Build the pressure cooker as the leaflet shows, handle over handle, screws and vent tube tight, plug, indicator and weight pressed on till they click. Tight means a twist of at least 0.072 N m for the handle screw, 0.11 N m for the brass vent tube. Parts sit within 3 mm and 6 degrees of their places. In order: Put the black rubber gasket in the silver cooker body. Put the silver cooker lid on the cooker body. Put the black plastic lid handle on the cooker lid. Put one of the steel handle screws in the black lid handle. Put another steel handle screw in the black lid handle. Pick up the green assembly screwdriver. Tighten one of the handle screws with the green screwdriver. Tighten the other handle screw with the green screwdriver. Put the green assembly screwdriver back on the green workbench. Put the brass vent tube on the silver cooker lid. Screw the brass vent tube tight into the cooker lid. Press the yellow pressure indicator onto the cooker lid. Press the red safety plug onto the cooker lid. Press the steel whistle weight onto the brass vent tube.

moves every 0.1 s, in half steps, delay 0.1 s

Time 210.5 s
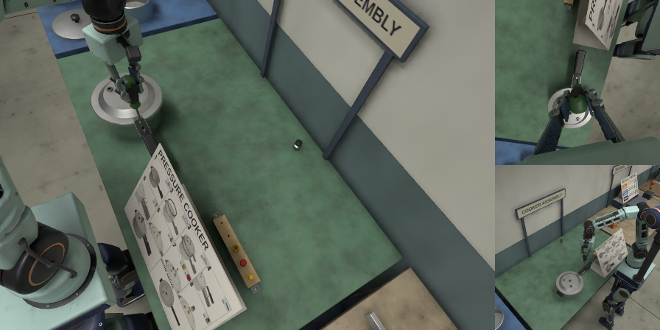C560 R446648386500600500453500412030e429551305

R500500502500388500500
R500500498502386500500
R500500498502386500500
R500500502500386500500
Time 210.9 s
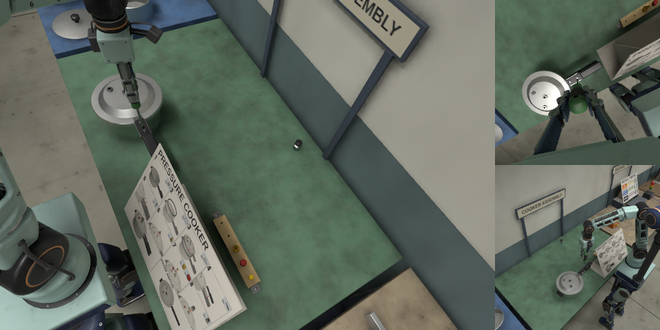C560 R446648386500600500536500407030e431551305

R500500502500386500500
R500500502500388500500
R500498502500388500500
R500498502500386500500
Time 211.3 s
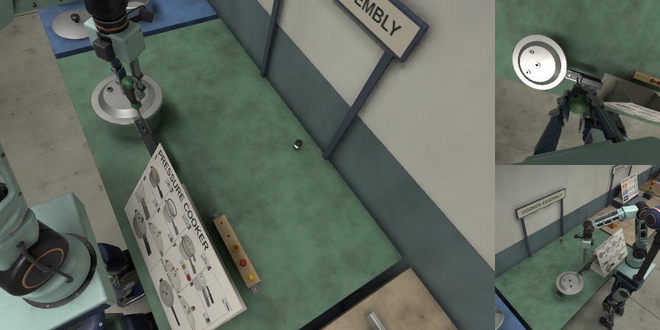C560 R446648386500600500594500466030e432551305

R502500502500386502500
R502500498502388502500
R498500498502388500500
R497498497502388498500
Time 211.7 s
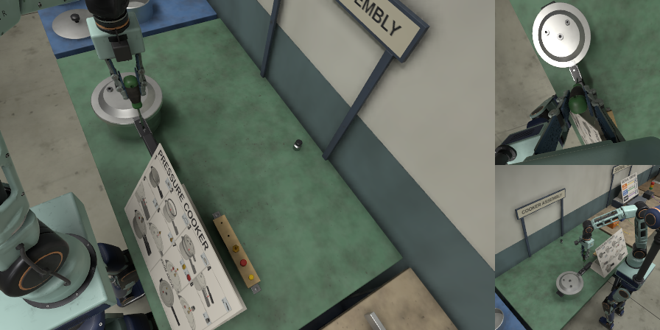C560 R447648387500600500587500550030e433551305

R500498502500388500500
R500500502500384500500
R498500502500386500500
R497500495502386500500
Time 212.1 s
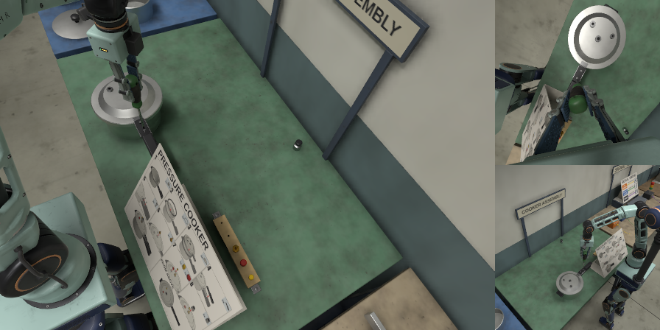C560 R446648387500600500519500598030e435551304

R499500496502388500500
R500500500500396500500
R502504500500434500500
R500510500
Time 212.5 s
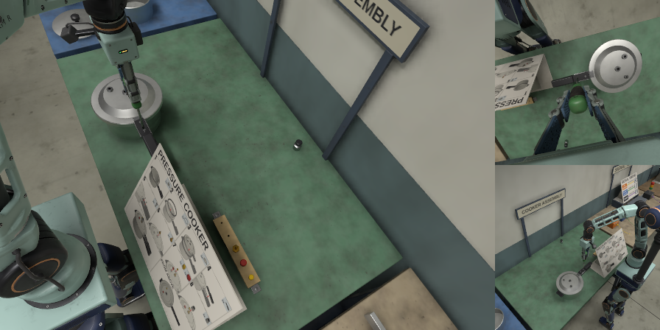C560 R446648386500600500440500580030e436551304

R498508498
R500504500500500500500
hold
R500500500
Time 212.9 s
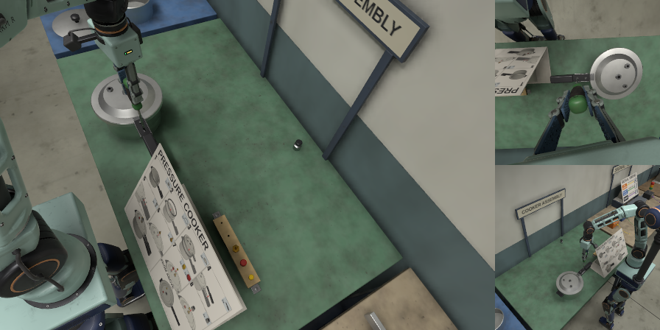C560 R446650386500600500432500574030e436551304

hold
hold
R500500500500506500500
R500502500500538500500
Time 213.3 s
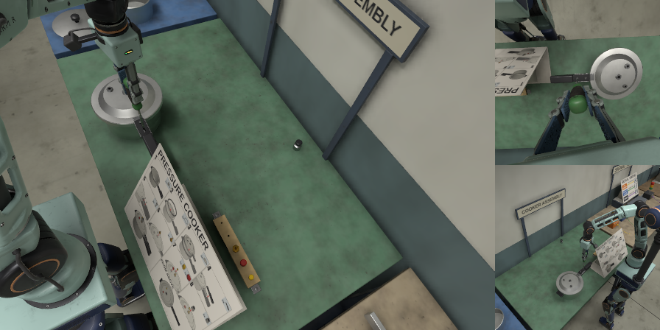C560 R446650386500600500432500574030e436551304

R500502502498574500500
R500502502498592500500
R500502500500596500500
R500502500500594500500
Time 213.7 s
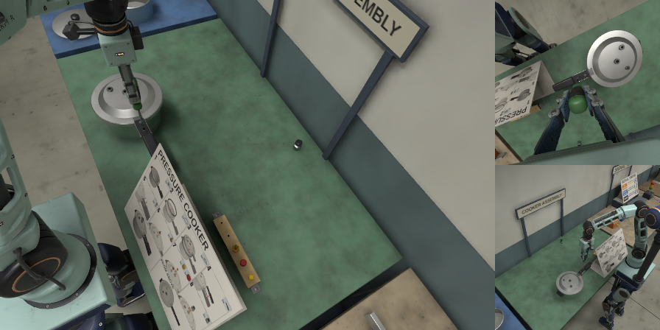C560 R446650386500600500473500596030e436551305

R500500500500592500500
R504502503498594502500
R502502498500594502500
R500502498500594500500
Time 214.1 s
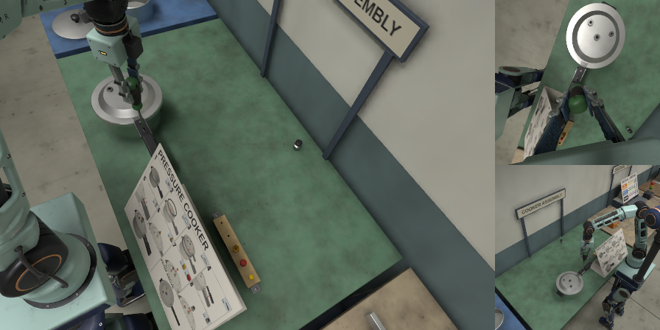C560 R446650387500600500543500590030e434551305

R500500500498592500500
R500500502498594500500
R500502500498594500500
R500502498500594500500
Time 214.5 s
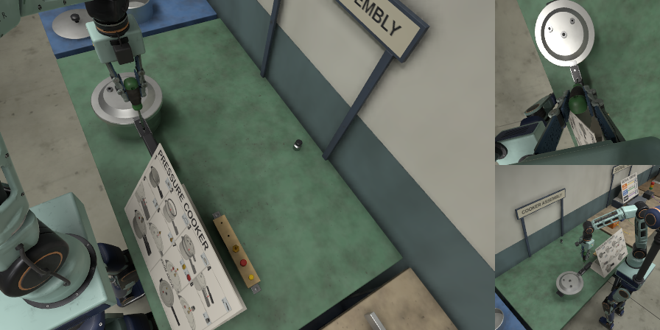C560 R446650387500600500592500540030e433551305

R500500498500596500500
R500500498500596500500
R500502500498594500500
R502502500498592502500
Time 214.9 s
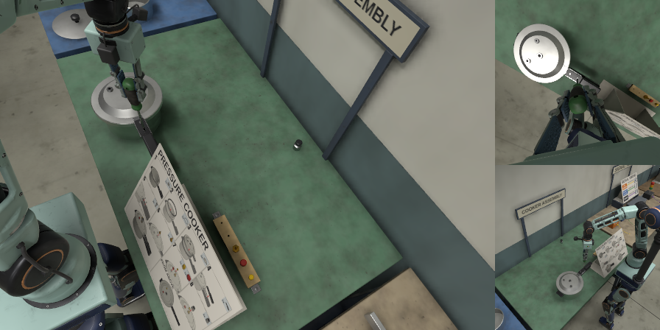C560 R446650386500600500595500469030e432551305

R498500498500596500500
R500500498500594500500
R498502498500592500500
R502502500498594502500
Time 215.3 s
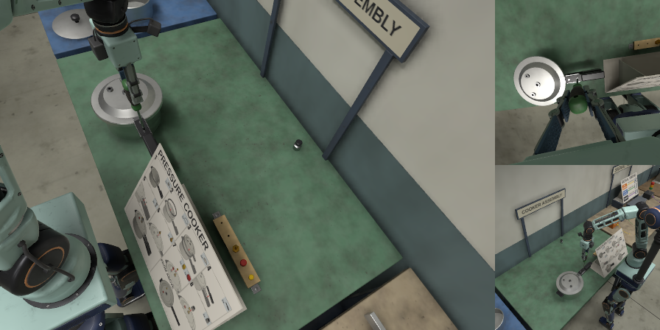C560 R446650386501600500552500415030e431551305

R498502500498594500500
R498502500498596500500
R498502498500596500500
R498502498500594500500
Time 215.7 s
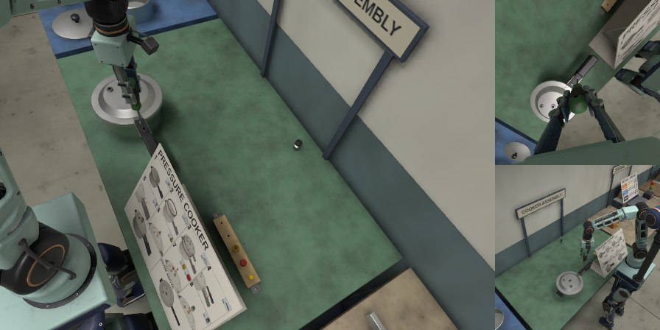C560 R446650386500600500483500401030e430551305

R498500502498592500500
R498500502498570500500
R498500498500532500500
hold
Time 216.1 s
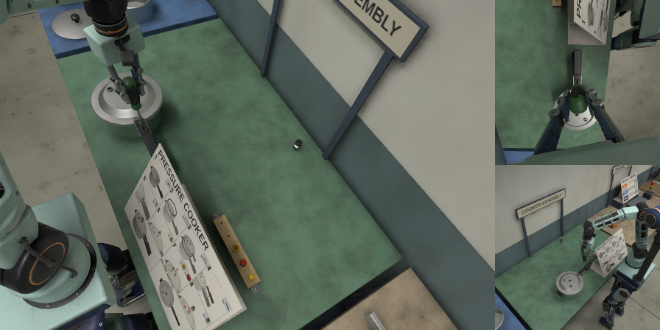C560 R446650386500600500428500431030e429551305

hold
R502500502498500502500
R502496500
R502490498500492502500
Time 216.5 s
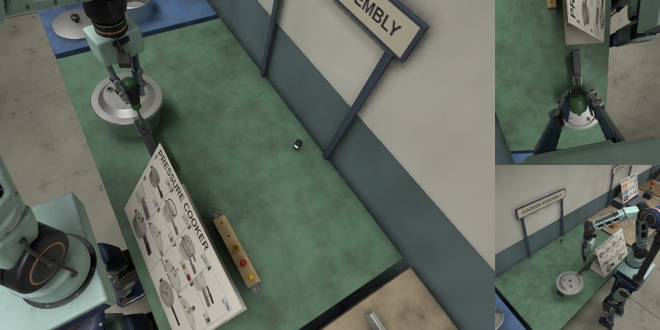C560 R446650386500600500425500433030e429551305

R498490498500452500500
R500496502500410500500
R501500504500390500500
R502500502500386500500
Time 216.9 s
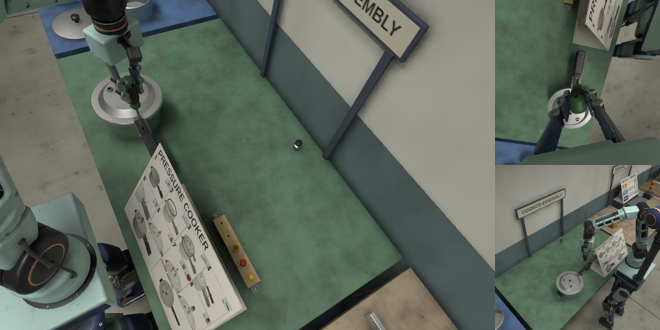C560 R446648386500600500453500412030e429551305

R502498498502386500500
R502500500502388502500
R500500502500386500500
R502500502500386500500
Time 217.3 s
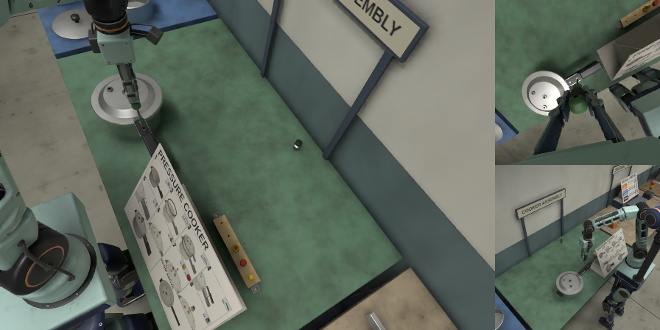C560 R446648386500600500525500403030e431551305

R500498502500386500500
R500500502500386500500
R498500502500386500500
R500500498502386502500
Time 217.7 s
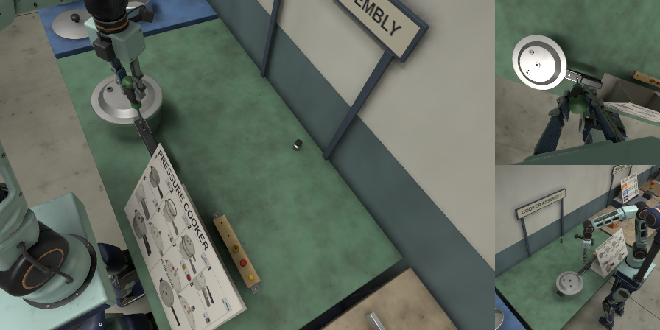C560 R446648386500600500594499466030e432551305

R500498498502388500500
R500498500502388500500
R498500502500388500500
R500500500500386500500
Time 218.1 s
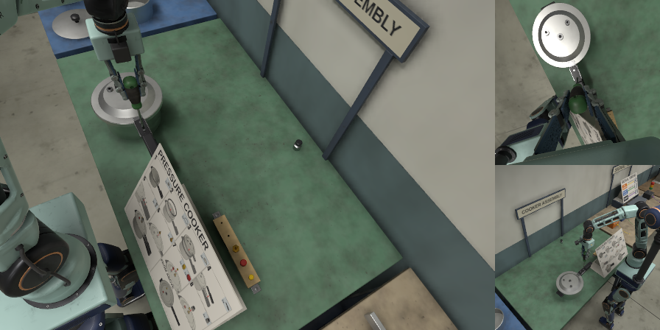C560 R446648386500600500587500549030e433551304

R500500502500388500500
R500500498502388500500
R498500498502386500500
R498498498502386500500
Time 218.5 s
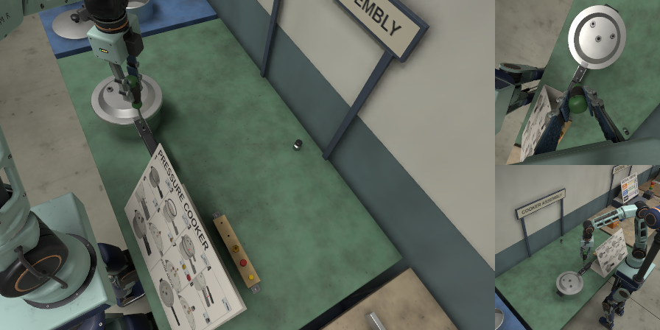C560 R446648386500600500520500598030e435551304

R498498502500386500500
R500500500500396500500
R500506500500436500500
R500510500500476500500
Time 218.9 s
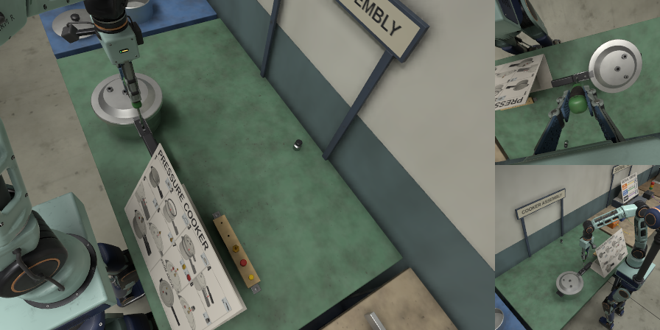C560 R446648386500600500448500585030e436551304

R500508500
hold
hold
hold
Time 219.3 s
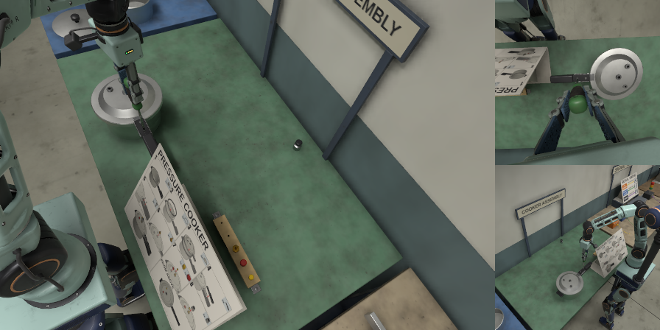C560 R446650386500600500432500573030e437552304

R500502500500500500500
R500502500500506500500
R500500500500540500500
R500500500500576500500
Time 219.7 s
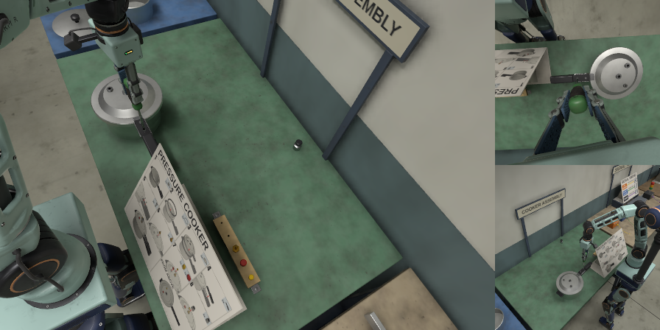C560 R446650386500600500436500577030e437551304

R500502500500592500500
R500502502498594500500
R500502502498594500500
R500502500500592500500
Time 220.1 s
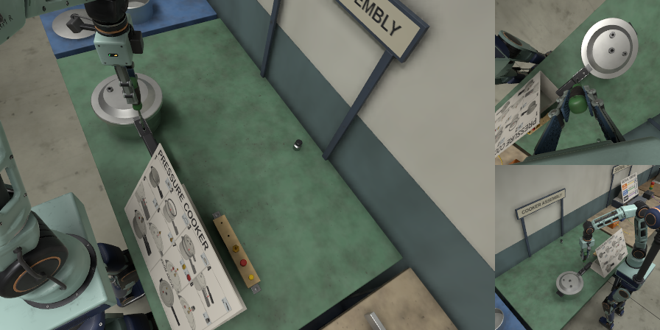C560 R446650386500600500500500600030e435551304

R500500500500594500500
R500502500500596500500
R502502498500596502500
R502502498500592502500
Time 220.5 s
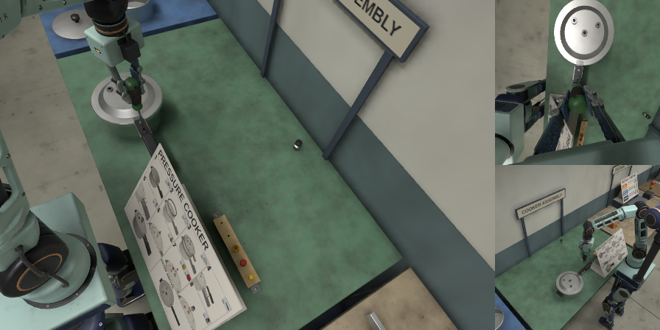C560 R446650386501600500566499575030e434551305

R500500502498594500500
R500502502498596500500
R500502498500594500500
R500500498500596500500
